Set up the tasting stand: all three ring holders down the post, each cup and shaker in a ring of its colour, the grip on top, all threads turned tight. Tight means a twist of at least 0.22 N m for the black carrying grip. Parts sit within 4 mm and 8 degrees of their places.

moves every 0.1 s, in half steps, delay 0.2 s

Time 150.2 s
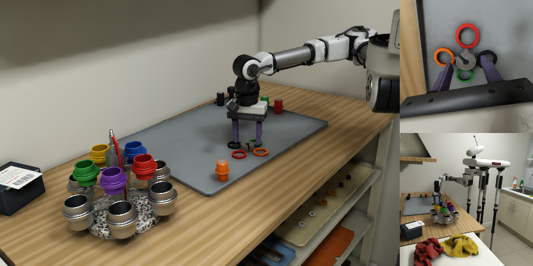C525 R531631507500600500407500537058e618564531

R499502502
hold
hold
R500502500
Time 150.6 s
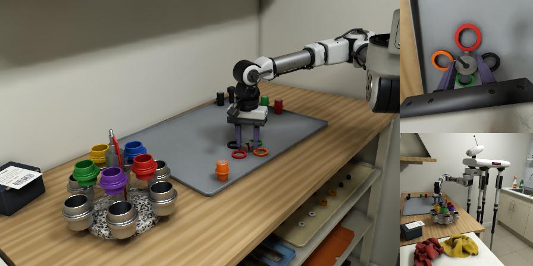C525 R531634507500600500407500537041e618565531

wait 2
R497476498e497498500
R490448490e492482501
R471432472500494500500
R450430453500488500500
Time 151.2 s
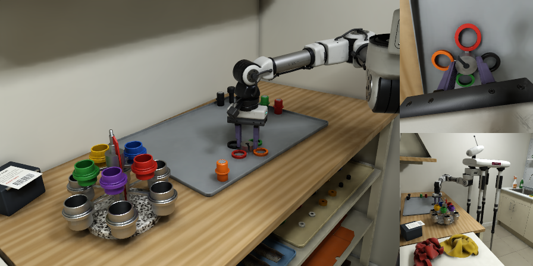C525 R531633507500600500407500537040e618565531

R432434441500484500500
R425440433500482500500
R425444431500482500500
R425446431500482500500
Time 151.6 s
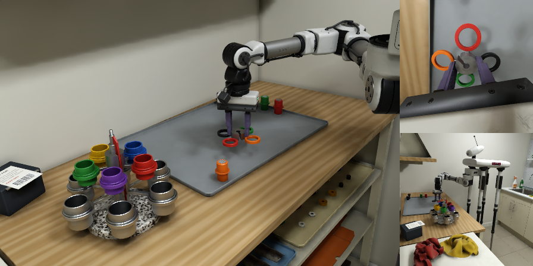C525 R522618498500600500405500530040e606558532

R422446431499482502500
R422446431499480502500
R424446432500480500500
R425446431500482500500
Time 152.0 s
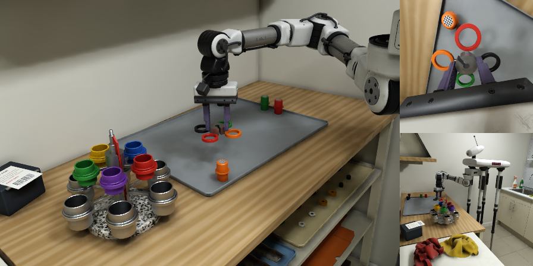C525 R506607484500600500402500517040e584552529

R425446431500482500500
R423446429499482502500
R423446429499480502500
R425446431500480500500
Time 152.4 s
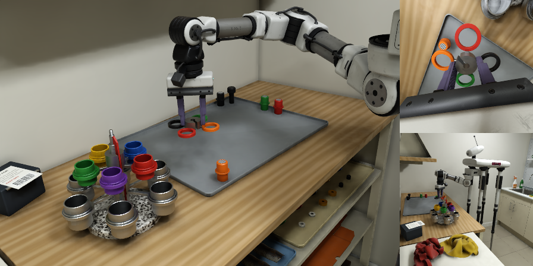C525 R490596469501600500400501504040e564546520

R424446432500482500500
R425448433499482502500
R430452437499484502500
R438456443500484500500
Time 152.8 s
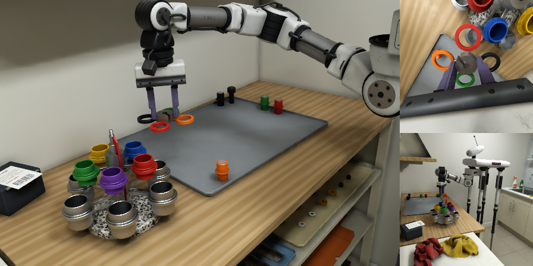C525 R474584455501600500401501490040e546541506

R449466452502488501500
R458476462502490501500
R465486470
R471494475499496502500
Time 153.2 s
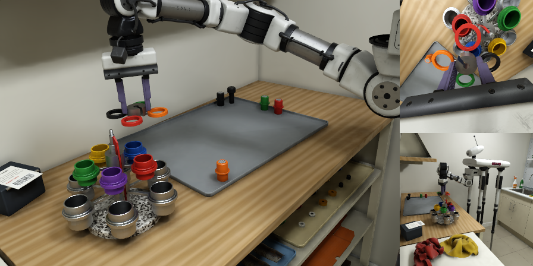C525 R461575443501600500402501479040e534538491

R479504481
R487510487
R492514494500500500500
R495514496
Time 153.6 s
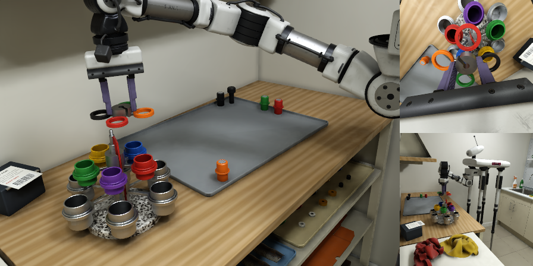C525 R455574437500600500403500476040e529537483

hold
hold
hold
hold
